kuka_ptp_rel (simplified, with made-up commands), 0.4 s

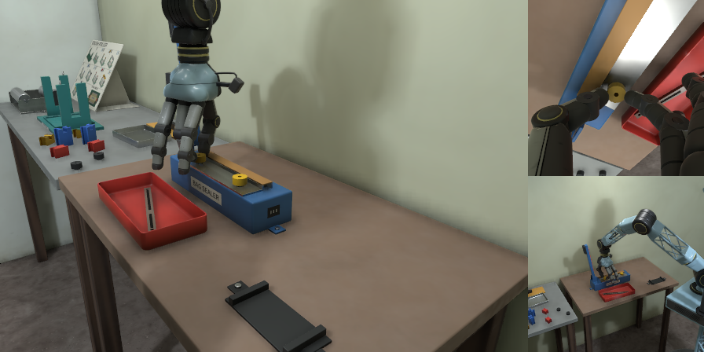R joints -39 47 -34 93 33 50 160, 757 200 98, 0 0 -100, -98 -20 0, 20, tips 0 -22 175, 30 95 176, 0 22 178, -30 95 177. Torso joints 531. Camera 171 -388 355, 76 54 -36, 58 -81 1

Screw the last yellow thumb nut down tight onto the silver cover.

PTP_REL {A1 3.11, A2 -1.62, A3 4.90, A4 0.01, A5 -4.94, A6 -1.26, A7 -18.11}
GRIP(23.5)
SET_thumb({thumb_x 0.0, thumb_y -7.3, thumb_z 2.0})
SET_index({index_x 0.0, index_y 1.5, index_z -0.2})
SET_middle({middle_x 0.0, middle_y 13.0, middle_z 4.2})
SET_ring({ring_x 0.0, ring_y 1.2, ring_z -0.1})
